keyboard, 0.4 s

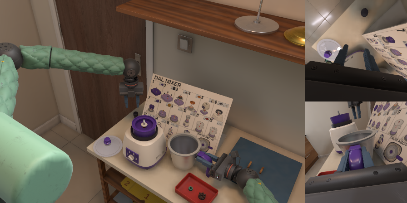R 211 938 831, -79 4 61, 61 0 79, 29. L -101 872 1110, 0 100 -1, 100 0 2, 42. Base. Camera 1039, 0 61 79, 100 0 0

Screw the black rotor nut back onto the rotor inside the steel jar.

R> x29 L> a7 f58 w66 q16
